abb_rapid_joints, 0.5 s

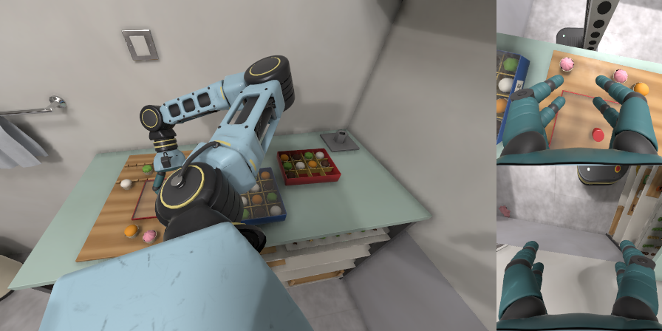R joints 112 46 -97 96 -74 97 139, 484 -204 244, 0 0 -100, 0 100 0, 112, tips 19 -66 131, 19 66 131, -19 66 131, -19 -66 131. L joints 110 37 91 120 53 84 30, 3 451 125, -3 -53 -85, -100 2 3, 44, tips 19 31 131, 19 -30 131, -19 -30 131, -19 30 131. Torso joints 675. Base. Head 70 44. Camera 82 78 559, 25 67 -70, 94 -35 0
T_ROB_R: MoveAbsJ [111.9,46.5,-96.9,95.7,-74.1,97.4,139.4], vmax, fine, tool0;
T_ROB_R: g_MoveTo 111.7;
T_ROB_R: Set_thumb [18.6,-65.8,131.2];
T_ROB_R: Set_index [18.6,65.7,131.2];
T_ROB_R: Set_middle [-18.6,65.7,131.2];
T_ROB_R: Set_ring [-18.6,-65.7,131.2];
T_ROB_L: MoveAbsJ [110.3,37.4,91.4,120.2,52.6,83.6,30.3], vmax, fine, tool0;
T_ROB_L: g_MoveTo 44.2;
T_ROB_L: Set_thumb [18.6,30.6,131.0];
T_ROB_L: Set_index [18.6,-29.8,131.1];
T_ROB_L: Set_middle [-18.6,-29.8,130.9];
T_ROB_L: Set_ring [-18.6,29.7,130.9];
Set_torso [674.9];
Set_base [0.0,0.0,0.0];
Set_head [69.6,44.2];

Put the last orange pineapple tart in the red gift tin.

T_ROB_R: MoveAbsJ [111.8,46.3,-97.0,95.4,-74.1,97.4,139.3], vmax, fine, tool0;
T_ROB_L: MoveAbsJ [112.5,77.7,78.8,101.0,57.4,93.0,26.5], vmax, fine, tool0;
T_ROB_L: g_MoveTo 45.1;
T_ROB_L: Set_thumb [18.6,30.9,131.0];
T_ROB_L: Set_index [18.6,-30.4,131.2];
T_ROB_L: Set_middle [-18.6,-30.4,130.9];
T_ROB_L: Set_ring [-18.6,29.8,131.1];
Set_head [69.5,44.2];
